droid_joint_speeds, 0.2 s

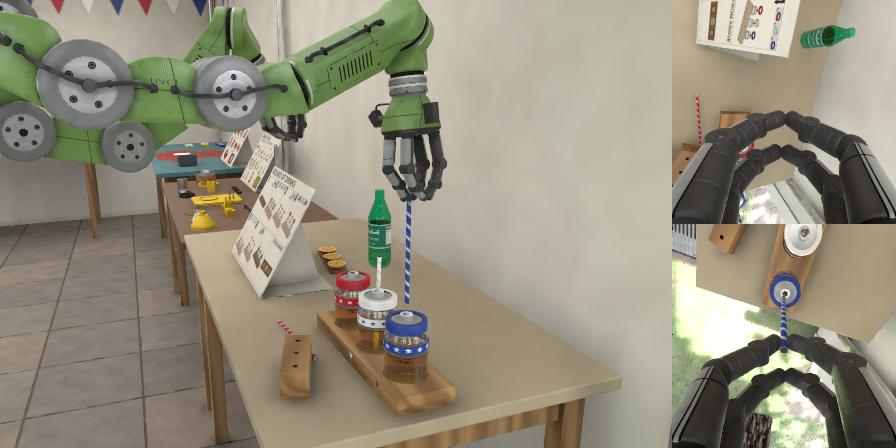R joints -11 58 15 41 111 147 107, 692 -115 358, 4 -14 -99, 93 36 -1, 3, tips 19 -9 147, 18 10 147, -18 7 146, -18 -5 146. L joints 11 3 63 75 124 140 -52, 602 308 416, 51 13 -85, 83 21 52, 0, tips 18 7 146, 18 -6 146, -18 -9 146, -18 4 146. Torso joints 837. Base. Camera 280 -934 543, 31 92 -25, 95 -32 -1

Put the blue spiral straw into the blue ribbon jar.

[-0.02, -0.01, -0.15, 0.09, 0.14, -0.17, 0.16, 1.00, 0.000, 0.000, 0.000, 0.000, 0.000, 0.000, 0.000, 0.000, 0.000, 0.000, 0.000, 0.000, 0.00, 0.00, 0.00, 0.00, 0.00, 0.00, 0.00, 1.00, 0.000, 0.000, 0.000, 0.000, 0.000, 0.000, 0.000, 0.000, 0.000, 0.000, 0.000, 0.000, 0.000, 0.000, 0.000, 0.00]
